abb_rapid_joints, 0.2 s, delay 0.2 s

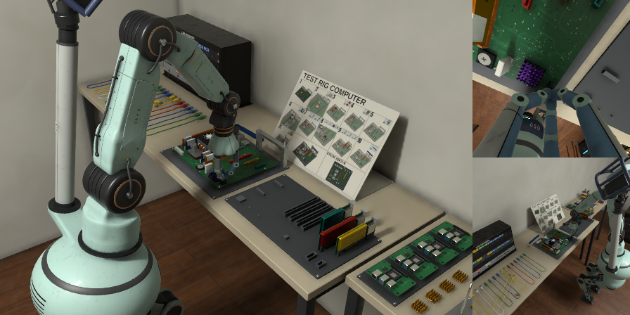R joints -10 4 127 -3 39 102, 335 59 49, 0 0 -100, 0 -100 0, 0, tips 0 -6 146, 4 3 145, -7 4 147. Torso joints 156. Base. Camera -385 -991 891, 50 69 -52, 81 -59 0
MoveAbsJ [-9.6,4.1,126.5,-2.9,38.5,101.7], vmax, fine, tool0;
g_MoveTo 0.0;
Set_thumb [0.0,-6.4,146.4];
Set_index [4.0,3.0,145.2];
Set_middle [-7.0,4.2,147.2];
Set_torso [156.0];
Set_base [0.0,0.0,0.0];

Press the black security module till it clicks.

MoveAbsJ [-7.4,-0.4,124.2,-1.9,44.8,95.9], vmax, fine, tool0;
g_MoveTo 27.8;
Set_thumb [0.0,-22.5,146.6];
Set_index [18.7,10.5,146.7];
Set_middle [-18.4,10.3,146.4];
Set_base [0.3,0.0,0.0];
